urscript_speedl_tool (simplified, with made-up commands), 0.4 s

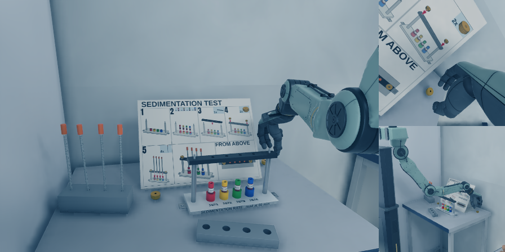R 308 317 838, 19 98 9, -23 -4 97, 45, tips 19 24 148, 31 88 150, 8 88 150, -13 48 80. Base. Camera 394, 0 27 96, 100 -2 0

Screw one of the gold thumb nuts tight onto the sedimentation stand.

speedl(in_tool([0.000, 0.007, 0.006, -0.01, 0.02, 0.00]), a=5)
rq_move(156)
set_thumb([0.000, 0.000, 0.000])
set_index([0.000, 0.000, 0.000])
set_middle([0.000, 0.000, 0.000])
set_ring([0.000, 0.000, 0.000])
set_base([0.000, 0.000, 0.000])
